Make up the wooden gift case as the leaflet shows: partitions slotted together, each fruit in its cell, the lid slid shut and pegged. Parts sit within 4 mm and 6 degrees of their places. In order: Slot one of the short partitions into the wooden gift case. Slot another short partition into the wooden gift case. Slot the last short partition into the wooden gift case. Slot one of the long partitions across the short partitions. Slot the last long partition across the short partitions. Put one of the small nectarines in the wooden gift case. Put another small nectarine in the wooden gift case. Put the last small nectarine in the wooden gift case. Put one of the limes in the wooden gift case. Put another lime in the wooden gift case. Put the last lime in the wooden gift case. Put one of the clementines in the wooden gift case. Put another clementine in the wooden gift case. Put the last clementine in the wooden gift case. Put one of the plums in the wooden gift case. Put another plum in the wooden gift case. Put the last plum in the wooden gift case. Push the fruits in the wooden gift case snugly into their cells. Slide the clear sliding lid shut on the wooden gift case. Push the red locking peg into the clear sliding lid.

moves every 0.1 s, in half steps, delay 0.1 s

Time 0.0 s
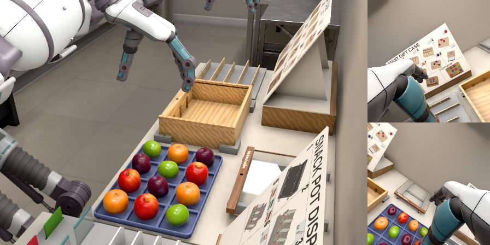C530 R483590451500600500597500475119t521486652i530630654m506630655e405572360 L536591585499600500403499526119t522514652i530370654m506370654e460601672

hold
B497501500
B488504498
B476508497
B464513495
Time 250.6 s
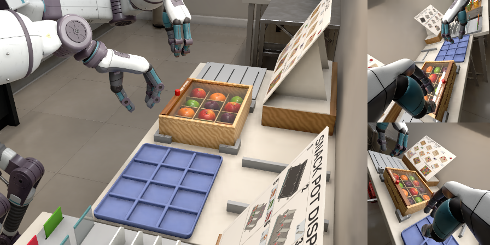C530 R469625490517598505594483530028t521534653i534582655m509582654e350566402 L493619566502600495455506589022t522464653i533421654m509421655e434618681

done
